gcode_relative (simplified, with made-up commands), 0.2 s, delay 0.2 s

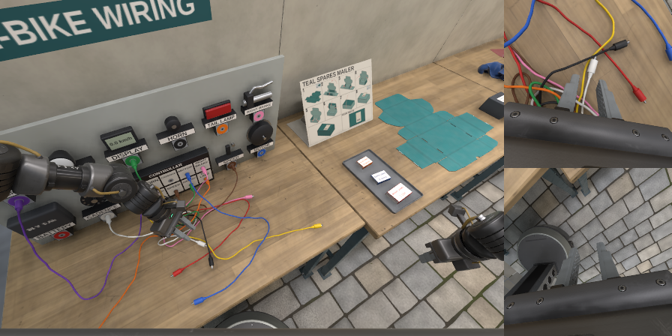R 322 -489 953, 10 1 -100, 10 -99 0, 28. L 431 211 865, -13 -48 -87, -96 29 -2, 28. Base. Head 0 52. Camera 126 0 1595, 62 0 -78, 0 -100 0

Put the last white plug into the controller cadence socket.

T2 G91 G1 X-0.1 Y-0.2 Z-0.4 A-0.1 B0.1 C-0.2 S28.3
